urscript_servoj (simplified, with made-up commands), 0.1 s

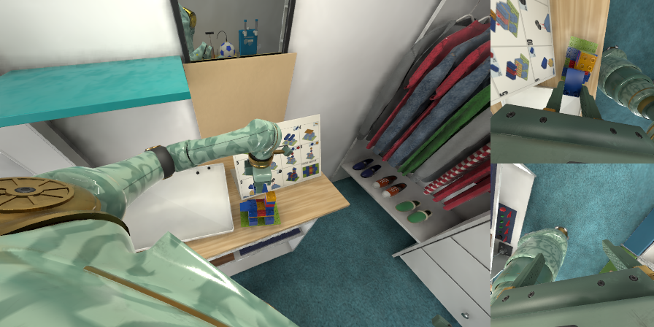R joints -15 -2 19 118 141 124 119, 246 -329 -5, 0 0 -100, 0 -100 0, 110. L joints 51 35 -54 112 113 -139 61, 413 171 187, 0 0 -100, -80 -61 0, 30. Torso joints 409. Base. Head 31 47. Camera 112 41 646, 58 35 -73, 51 -86 0
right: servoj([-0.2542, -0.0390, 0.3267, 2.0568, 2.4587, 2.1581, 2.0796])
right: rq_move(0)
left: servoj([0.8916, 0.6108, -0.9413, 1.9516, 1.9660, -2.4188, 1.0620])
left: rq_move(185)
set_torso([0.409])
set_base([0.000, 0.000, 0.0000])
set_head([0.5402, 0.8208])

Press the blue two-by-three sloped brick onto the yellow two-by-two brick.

right: servoj([-0.2548, -0.0400, 0.3268, 2.0573, 2.4592, 2.1570, 2.0797])
left: servoj([0.9366, 0.5006, -0.9830, 1.8826, 1.9555, -2.4350, 1.0903])
left: rq_move(255)
set_base([0.000, 0.000, -0.0002])
set_head([0.5381, 0.8211])
